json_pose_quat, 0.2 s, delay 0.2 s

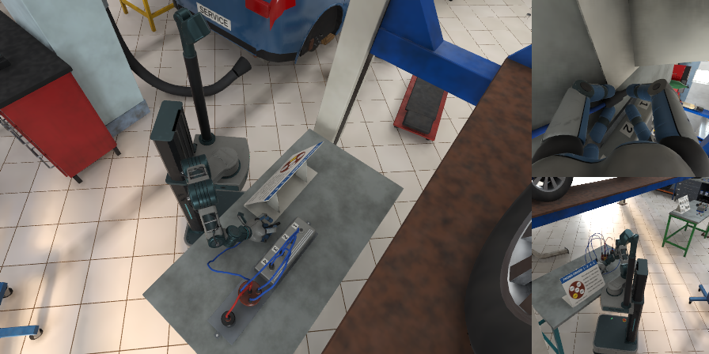R 308 -279 22, 63 46 -62, 77 -31 55, 32, tips 0 -25 158, 27 0 158, 0 26 158, -26 0 158. Base. Camera 264 -809 1363, 1 52 -86, 100 6 4
{"arm": {"position": [0.308, -0.279, 0.022], "rotation": [0.033, 0.684, 0.585, 0.436], "gripper": 0.032, "thumb": [0.000, -0.025, 0.158], "index": [0.027, 0.000, 0.158], "middle": [0.000, 0.026, 0.158], "ring": [-0.026, 0.000, 0.158]}, "base": [0.000, 0.000, 0.000]}

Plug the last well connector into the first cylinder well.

{"arm": {"position": [0.309, -0.278, 0.017], "gripper": 0.000, "thumb": [0.000, -0.002, 0.144], "index": [-0.007, 0.000, 0.136], "middle": [0.000, -0.009, 0.136], "ring": [0.009, 0.000, 0.135]}}
